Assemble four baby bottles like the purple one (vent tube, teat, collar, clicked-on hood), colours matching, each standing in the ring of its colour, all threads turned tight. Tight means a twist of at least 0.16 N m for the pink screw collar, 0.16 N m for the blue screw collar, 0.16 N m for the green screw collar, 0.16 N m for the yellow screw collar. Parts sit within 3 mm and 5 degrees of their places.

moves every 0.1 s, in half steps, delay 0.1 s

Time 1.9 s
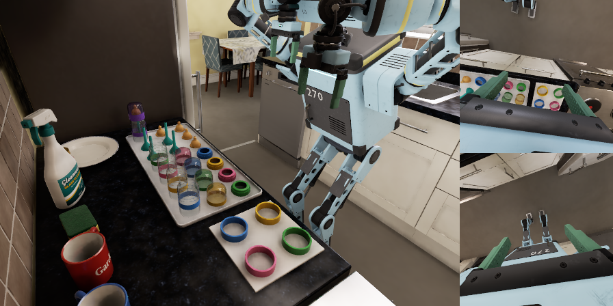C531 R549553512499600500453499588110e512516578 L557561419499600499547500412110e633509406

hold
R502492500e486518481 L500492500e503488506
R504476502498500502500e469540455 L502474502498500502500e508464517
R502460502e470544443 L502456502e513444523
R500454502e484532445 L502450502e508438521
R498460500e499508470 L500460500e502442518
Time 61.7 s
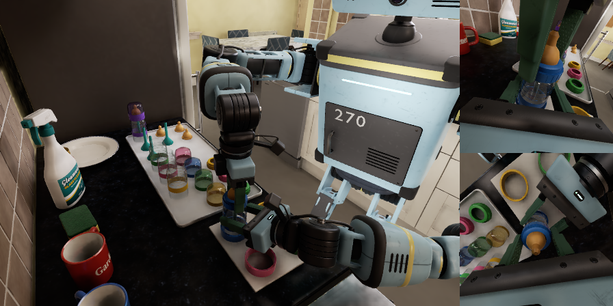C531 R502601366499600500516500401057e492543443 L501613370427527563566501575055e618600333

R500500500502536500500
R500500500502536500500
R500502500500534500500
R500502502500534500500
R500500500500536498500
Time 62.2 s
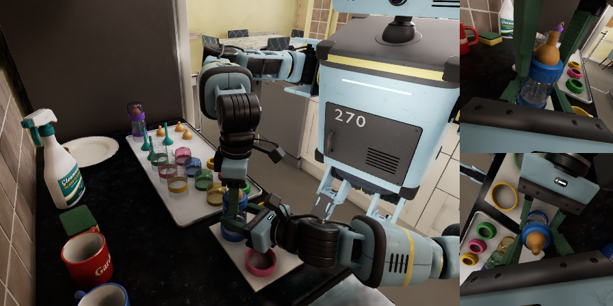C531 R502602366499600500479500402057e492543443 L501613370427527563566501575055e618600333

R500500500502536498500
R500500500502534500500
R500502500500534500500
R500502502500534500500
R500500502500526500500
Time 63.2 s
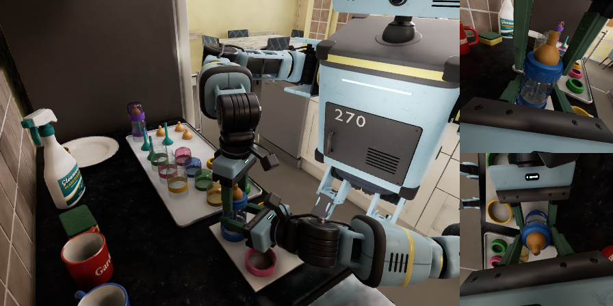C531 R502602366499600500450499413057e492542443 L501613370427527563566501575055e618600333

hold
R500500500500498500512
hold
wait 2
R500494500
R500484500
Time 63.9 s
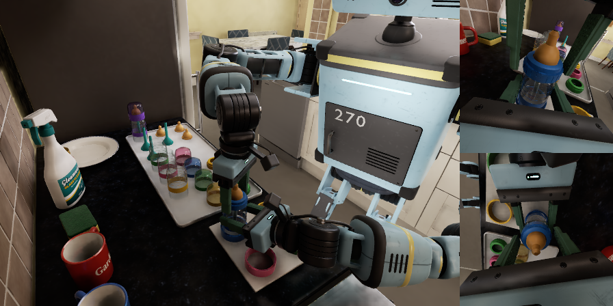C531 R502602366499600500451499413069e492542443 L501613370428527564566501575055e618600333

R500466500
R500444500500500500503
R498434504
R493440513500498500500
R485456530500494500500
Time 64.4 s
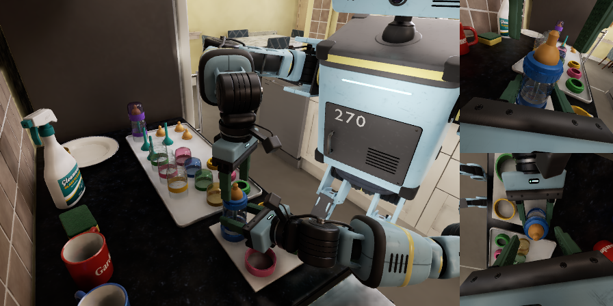C531 R501589367499600499451499413072e492536445 L501613370428527564566501575055e618600333

R472476553500490500500
R462498575502488500500
R455514585502488500500
R453524590500486500500
R453532590500486500500
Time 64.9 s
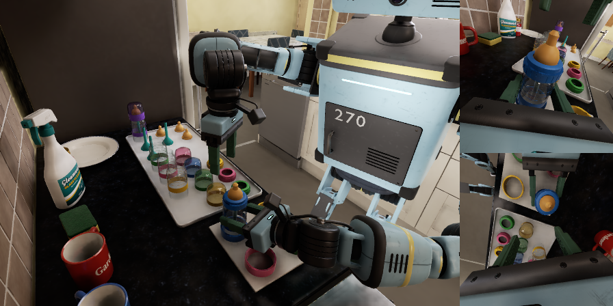C531 R492586385499600500460500408072e485537464 L501613370428527564566501575055e618600333

R455536587502486500500e486518590
R455536587502486500500e491516587
R455534587500486500500e497518585
R455536589500486500500
R455538585500488500500
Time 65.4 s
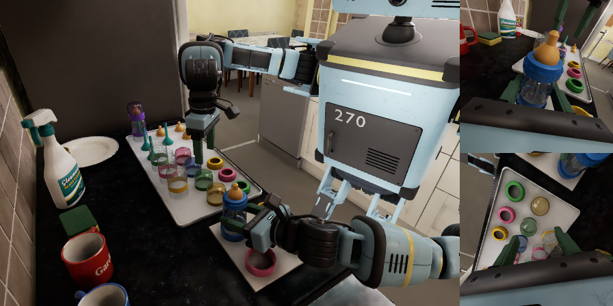C531 R479596409499600500473500404072e483543489 L501613370428527564566501575055e618600333

R458548581502488500500
R463546568502490500500
R472544555500492500500
R480536538500494500500
R488524521
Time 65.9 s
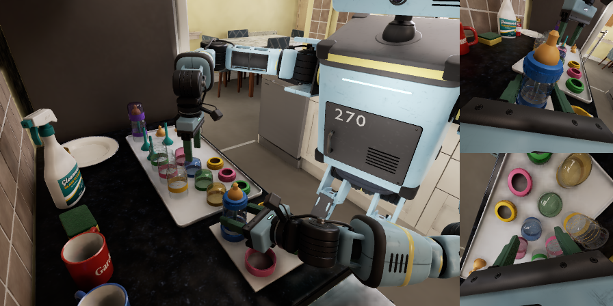C531 R470608428500600500482500402072e486549504 L501613370428527564566501575055e618600333

R495514509500498500500
R498508504
hold
hold
hold
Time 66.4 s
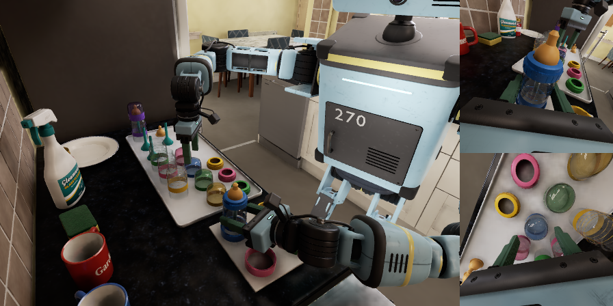C531 R469611430500600500484500401072e486550505 L501613370428527564566501575055e618600333

hold
hold
R500498498
hold
R500500498
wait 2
R500510500
R502522502
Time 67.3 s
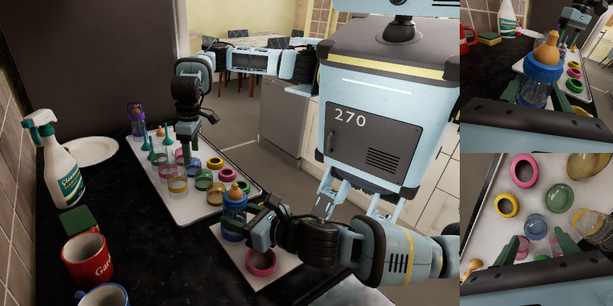C531 R469612430500600500484500401072e486550505 L501613370428527564566501575055e618600334

R502536502
R500544500
R500542500
R500534500
R502524500
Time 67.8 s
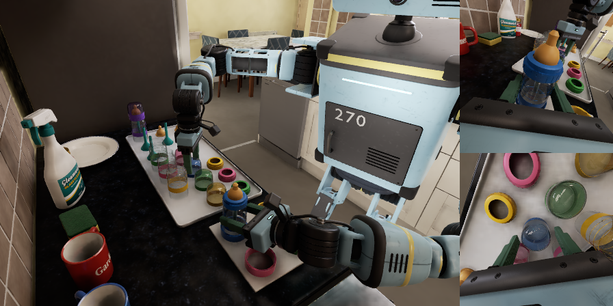C531 R469623430500600501484501401072e485553504 L501613370428527564566501575055e618600333

R502514500
hold
hold
R500500500500500500476
hold
hold
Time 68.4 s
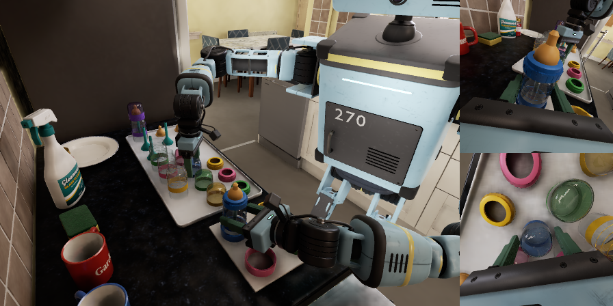C531 R469624430500600501484500401058e485554504 L501613370428527564566501575055e618600334

hold
hold
hold
R500488500e500488502
R500470498
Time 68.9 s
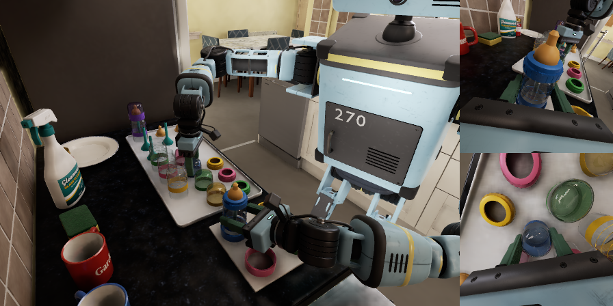C531 R469623430500600500484500401054e485553504 L501613370428527564566501575055e618600333

R503446494500498500500
R507428487500494500500
R517424468500488500500
R526430447500480500500
R536442428502472500500
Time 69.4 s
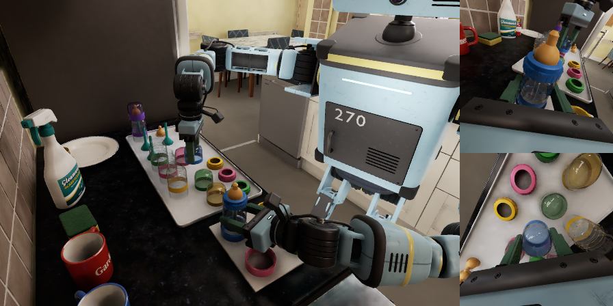C531 R473603421499600500496500400054e484547500 L501613370428527564566501575055e618600333

R541450417502468500500e488472423
R545452413500468500500e493468418
R545452415500468500500
R545450413498466500500
R545458413500466500500
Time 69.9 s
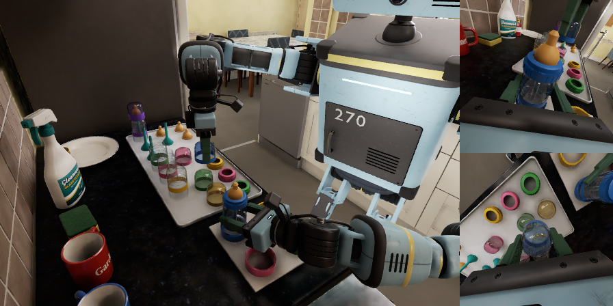C531 R486590397499600501527501404054e483540477 L501613370428527564566501575055e618600333

R545454413500468500500
R545456413498468500500
R547468412498466500500
R547482412500466500500
R540500423500470500500e530494422
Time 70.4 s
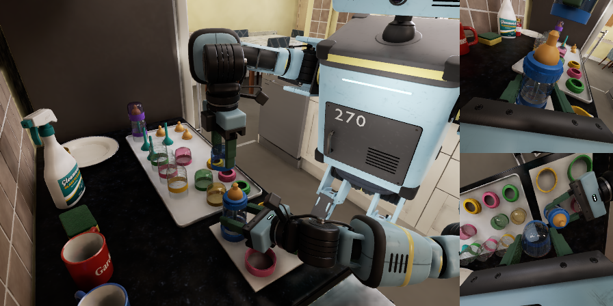C531 R499581373499600501556501417054e489535451 L501613370428527564566501575055e618600333

R530518440498478500500e524502443
R516538464498486500500
R506548483
R502544496
R500526500500500500500
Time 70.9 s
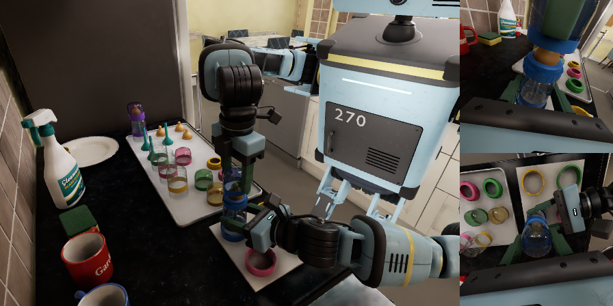C531 R502591366499600500563501422055e492539443 L501613370428527564566501575055e618600333

R500512502500500500504
R500506502
R500502500
hold
hold
hold
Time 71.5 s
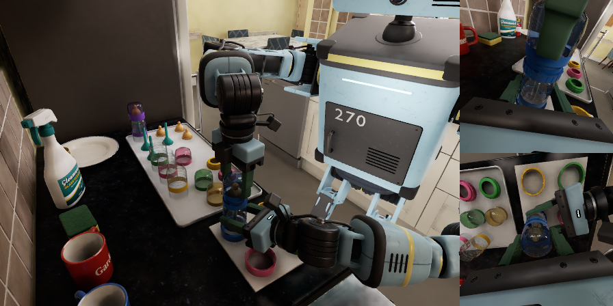C531 R502593366499600500563501422057e492540443 L501613370428527564566501575055e618600333

hold
R500500500500500500490
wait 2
R500504500
R500506502
R500508502
R498508500
R498508500
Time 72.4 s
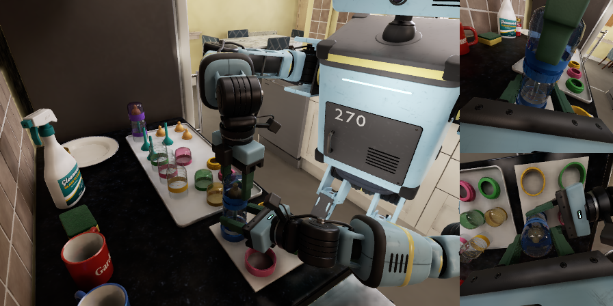C531 R502594366499600500563501422056e492541443 L501613370428527564566501575055e618600333

R500506500
hold
hold
hold
R500510500
R500522500
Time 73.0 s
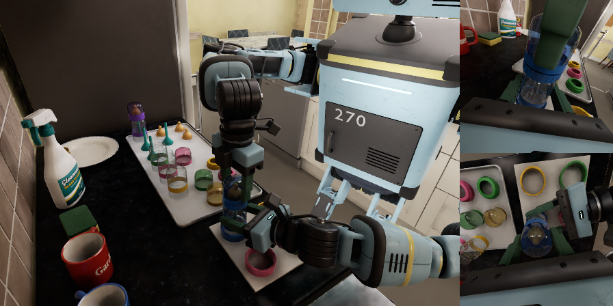C531 R502595366499600500563501422056e492541443 L501613370428527564566501575055e618600333

R500526500
R498532500
R498534500
R498532502
R498516500
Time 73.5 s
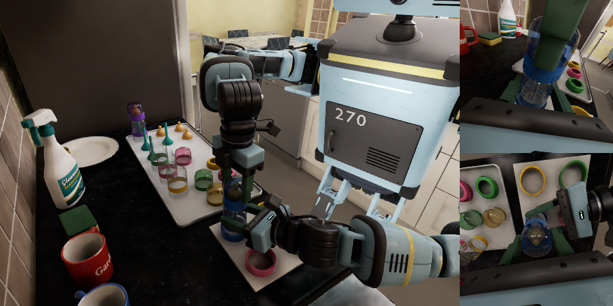C531 R502596366499600500563501423057e492542443 L501613370428527563566501575055e618600334

R498500500
R500496500
hold
hold
R500498500500500500514
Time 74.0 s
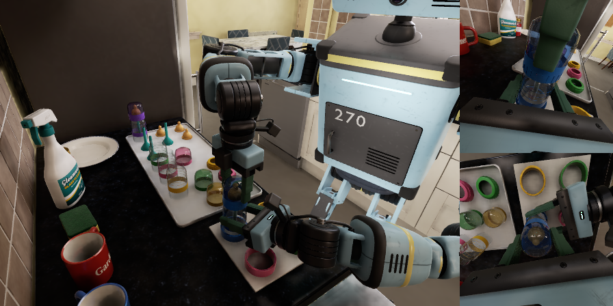C531 R502596366499600500563501422056e492542443 L501613370428527564566501575055e618600333

R500498500
hold
hold
R500496500 L500500500500500500519
R500484500
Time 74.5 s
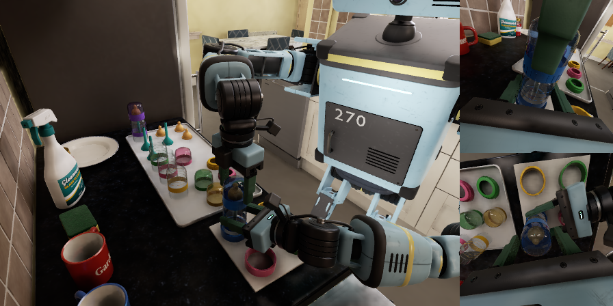C531 R502595366499600500563501422070e492541443 L501613370428527564566501575055e618600333

R498466500
R498448502500498500500
R491446507500494500500 L504498498
R477458514500490500500 L513496491
R459476529500482500500 L526490477
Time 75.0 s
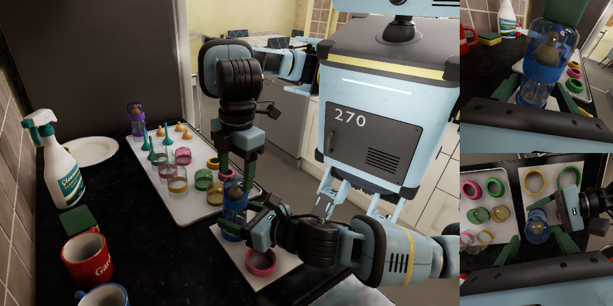C531 R500584367499600500566501424070e492536445 L501613369428527564566501575074e619600333

R442490540500472500500 L542484463
R431500548500468500500 L558472460500500498500
R427510550500466500500 L570460460498500496500
R427522550500464500500 L575448470493500493500
R427534550500464500500 L576442482489500487500
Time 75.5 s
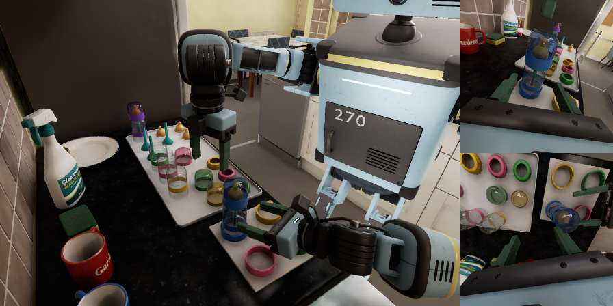C531 R483583379499600500584501445071e487539457 L516605360428530563566501575074e634595322

R425540550500464500500e485516544 L577438490486500483500
R427540550500466500500 L576438492488502483500
R436536543500470502500 L576438492488502485500
R450532536500474502500 L576432492488500485500
R465528526500482500500 L576436492488500485500
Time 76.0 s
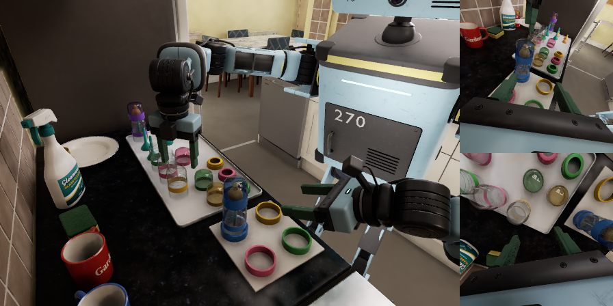C531 R463594393499600500597501476070e483544468 L539587356433549557565500576074e650577311

R477520514500490500500 L574438492488500485500
R488510505500494500500 L566446493491500487500
R496506502 L553456492491502489500
L538468494493502493500
L524480497497500494500
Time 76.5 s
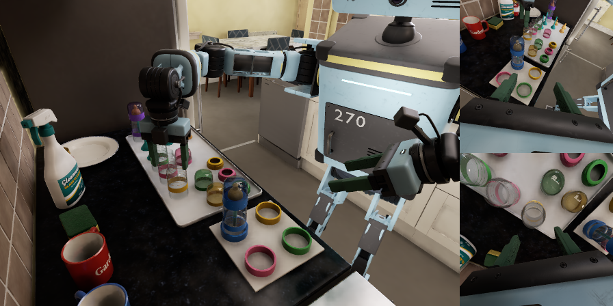C531 R460597395500600500598500482070e483545469 L555573354439561551565501576074e660566309

L512490501
L504494500
hold
hold
L500500500
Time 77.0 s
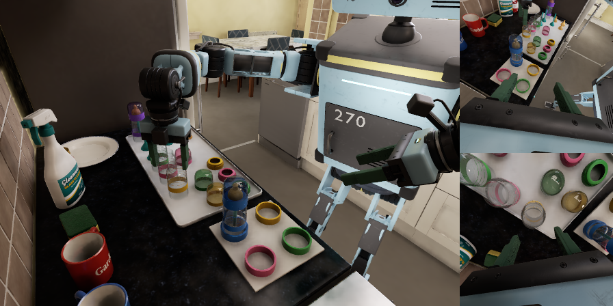C531 R460597395500600500598500481070e483545469 L557572354440561551565500576074e661565309

hold
L500500500498500500500
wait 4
L500500498
hold
hold
hold
R501506512
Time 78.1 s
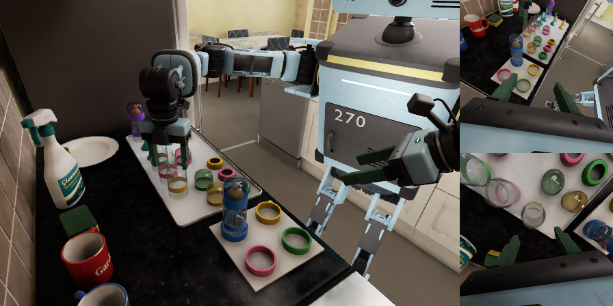C531 R460597395500600500598500481070e483545469 L557572353440562551565501576074e661564309

R505514526
R506526534
R508532533 L500500500
R505538524
R501540510
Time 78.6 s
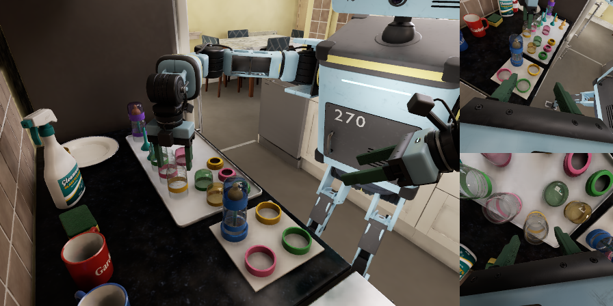C531 R462605403500600500598500481070e482549477 L557572353440562551565501576074e661564309

R500532500
R500520500
R500508500
R500502500
R500500500500500500480
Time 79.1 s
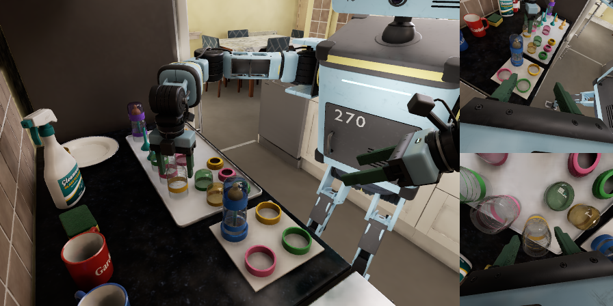C531 R462609403500600500598500481070e482551477 L557572353440562551565501576074e661564309

hold
hold
hold
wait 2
R500490500 L500500500526476477484
R502476498 L500500500552450456500e506482499
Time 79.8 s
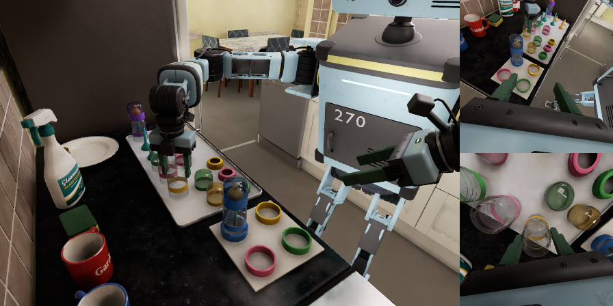C531 R462608403500600500598500482056e482550477 L557572353440562551559490581074e661564309

R510456495 L500500500561440449500
R519440494 L502500500561440449500
R533438488502498500500 L502502500561440449500
R546444483 L500500500559440449500
R566466477500496500500 L500500500559440449500
